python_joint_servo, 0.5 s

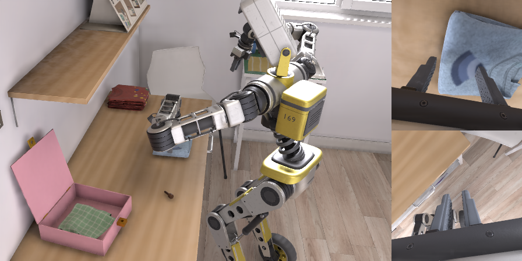R joints 125 66 -108 126 -85 83 -124, 394 -248 251, 30 2 -95, 6 -100 0, 18. L joints 62 59 -78 120 72 -85 94, 367 225 48, 2 -3 -100, 56 -83 3, 64. Torso joints 340. Base. Camera -556 1300 1002, 51 -68 -53, -78 -63 6
right.servo_j([2.174, 1.158, -1.881, 2.206, -1.483, 1.455, -2.171])
right.gripper.move(0.018)
left.servo_j([1.086, 1.038, -1.353, 2.093, 1.259, -1.480, 1.633])
left.gripper.move(0.064)
torso.move(0.340)
base.move(0.000, 0.000, 0.000)

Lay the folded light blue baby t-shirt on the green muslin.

left.servo_j([1.032, 1.024, -1.379, 2.058, 1.197, -1.421, 1.624])
